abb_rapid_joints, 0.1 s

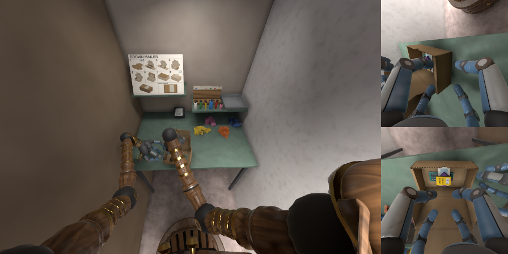R joints -64 19 41 103 -24 -99 -17, 644 16 177, 33 -8 -94, 80 54 24, 58, tips 0 -39 179, 39 0 179, 0 39 179, -39 0 179. L joints 5 24 7 66 39 -105 -63, 675 154 71, -12 -69 -71, -58 63 -51, 79, tips 0 50 179, 49 0 179, 0 -49 179, -50 0 179. Torso joints 530. Base. Head -8 47. Camera 116 -9 973, 67 -10 -74, -14 -99 0
T_ROB_R: MoveAbsJ [-63.9,19.0,40.8,102.7,-24.2,-99.1,-17.1], vmax, fine, tool0;
T_ROB_R: g_MoveTo 58.3;
T_ROB_R: Set_thumb [0.0,-38.6,179.1];
T_ROB_R: Set_index [39.2,0.2,179.1];
T_ROB_R: Set_middle [0.3,39.3,178.8];
T_ROB_R: Set_ring [-39.2,0.0,179.2];
T_ROB_L: MoveAbsJ [5.0,24.4,7.4,65.8,39.4,-104.9,-62.9], vmax, fine, tool0;
T_ROB_L: g_MoveTo 79.4;
T_ROB_L: Set_thumb [0.0,49.6,179.0];
T_ROB_L: Set_index [49.4,-0.2,178.8];
T_ROB_L: Set_middle [-0.3,-49.4,179.3];
T_ROB_L: Set_ring [-49.5,0.3,178.9];
Set_torso [529.9];
Set_base [0.0,0.0,0.0];
Set_head [-8.3,47.5];

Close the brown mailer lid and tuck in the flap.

T_ROB_R: MoveAbsJ [-63.8,19.0,40.8,102.9,-24.2,-99.2,-17.2], vmax, fine, tool0;
T_ROB_R: g_MoveTo 58.5;
T_ROB_R: Set_index [39.7,0.4,179.3];
T_ROB_R: Set_middle [0.4,39.6,179.0];
T_ROB_R: Set_ring [-39.6,-0.5,179.0];
T_ROB_L: MoveAbsJ [4.9,24.2,7.4,66.1,39.4,-104.9,-62.7], vmax, fine, tool0;
T_ROB_L: g_MoveTo 79.2;
T_ROB_L: Set_thumb [0.0,49.7,179.0];
T_ROB_L: Set_index [49.5,-0.2,178.7];
T_ROB_L: Set_middle [-0.3,-49.2,179.2];
T_ROB_L: Set_ring [-49.3,0.3,178.8];
Set_base [0.0,-0.1,0.0];
